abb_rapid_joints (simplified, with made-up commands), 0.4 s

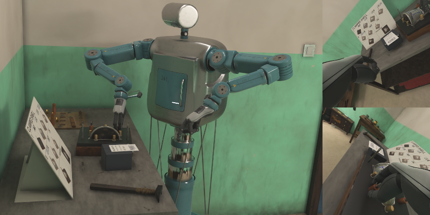R joints 81 39 -106 125 29 -59 72, 400 -68 923, 1 3 -100, 84 54 2, 17, tips 15 30 124, 21 61 126, 4 61 125. L joints 33 97 -49 131 60 -37 33, 379 359 988, 0 0 -100, -95 30 0, 0, tips 33 -78 95, 29 -110 121, 5 -40 64. Torso joints 361. Base. Camera 1661 1331 1535, -72 -65 -26, -68 73 6
T_ROB_R: MoveAbsJ [81.2,39.3,-106.3,125.0,29.1,-58.6,72.4], v10, fine, tool0;
T_ROB_R: g_MoveTo 16.5;
T_ROB_R: Set_thumb [15.0,29.7,124.5];
T_ROB_R: Set_index [21.0,61.1,125.7];
T_ROB_R: Set_middle [4.2,61.5,125.0];
T_ROB_L: MoveAbsJ [33.2,96.8,-49.4,130.6,60.2,-36.6,33.2], v10, fine, tool0;
T_ROB_L: g_MoveTo 0.0;
T_ROB_L: Set_thumb [32.7,-78.1,94.7];
T_ROB_L: Set_index [29.1,-110.2,120.9];
T_ROB_L: Set_middle [5.2,-39.9,64.3];
Set_torso [360.7];
Set_base [0.0,0.0,0.0];

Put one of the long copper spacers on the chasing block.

T_ROB_R: g_MoveTo 27.2;
T_ROB_R: Set_thumb [15.0,25.7,124.5];
T_ROB_R: Set_index [21.0,68.1,125.8];
T_ROB_R: Set_middle [4.2,67.5,125.1];
T_ROB_L: Set_thumb [32.7,-78.1,94.6];
T_ROB_L: Set_index [29.1,-110.0,121.0];
T_ROB_L: Set_middle [5.2,-39.9,64.2];
